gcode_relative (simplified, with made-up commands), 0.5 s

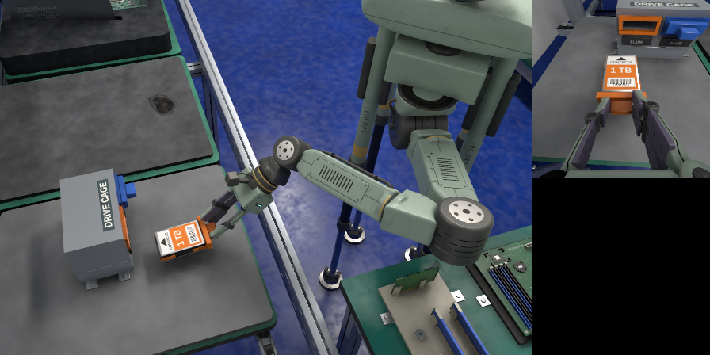R 602 -340 870, 53 -52 -67, -70 -71 0, 35. Base. Camera 1167 48 1783, -61 -28 -74, -43 90 1

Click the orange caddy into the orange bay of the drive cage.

G91 G1 X-0.3 Y-44.2 Z37.8 A0.2 B-0.1 C-2.4 S23.9
